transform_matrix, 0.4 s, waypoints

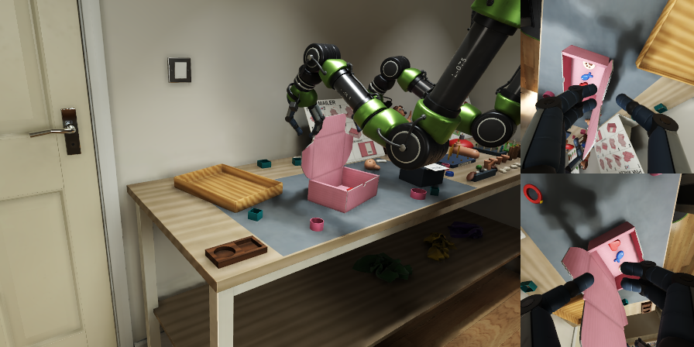R 569 -120 1006, -1 23 -97, -96 26 8, 33, tips 0 -25 129, 12 25 131, -12 24 130. L 594 156 1040, 5 -30 -95, 95 32 -6, 26, tips 0 21 144, 12 -22 146, -12 -22 146. Base. Camera -146 997 1277, 71 -63 -32, -66 -75 3
right matrix: -0.268 -0.963 -0.014 0.569 -0.938 0.257 0.234 -0.120 -0.222 0.075 -0.972 1.006; gripper: 0.033; thumb: 0.000 -0.025 0.129; index: 0.012 0.025 0.131; middle: -0.012 0.024 0.130
left matrix: -0.319 0.947 0.045 0.594 0.899 0.317 -0.303 0.156 -0.301 -0.056 -0.952 1.040; gripper: 0.026; thumb: 0.000 0.021 0.144; index: 0.012 -0.022 0.146; middle: -0.012 -0.022 0.146
base: 0.000 0.000 0.000

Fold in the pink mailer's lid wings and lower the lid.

right matrix: -0.111 -0.994 -0.012 0.624 -0.945 0.102 0.310 -0.133 -0.306 0.045 -0.951 1.041; middle: -0.012 0.025 0.130
left matrix: -0.314 0.948 0.050 0.594 0.898 0.314 -0.308 0.155 -0.308 -0.052 -0.950 1.042; gripper: 0.033; thumb: 0.000 0.026 0.145; index: 0.012 -0.025 0.147; middle: -0.012 -0.024 0.147
